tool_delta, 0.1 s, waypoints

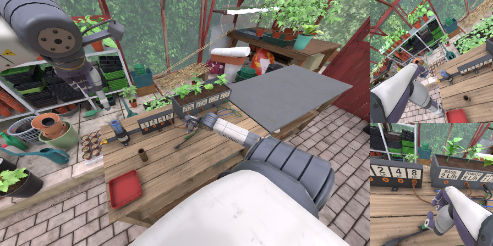R 10 596 496, -43 90 -4, -10 -1 100, 7, tips 18 31 106, 18 63 108, 7 43 75, -10 40 66, -21 39 59. L -257 224 315, 0 100 0, 63 0 -77, 96, tips 15 12 123, 21 -106 124, 4 -106 125, -13 -107 122, -28 -104 102. Base. Camera 1452, 0 74 68, 100 0 0

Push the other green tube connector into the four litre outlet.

R476489498513500474500t499500501i500500500m500500500r500500500l500500500 L501500500 B500500501
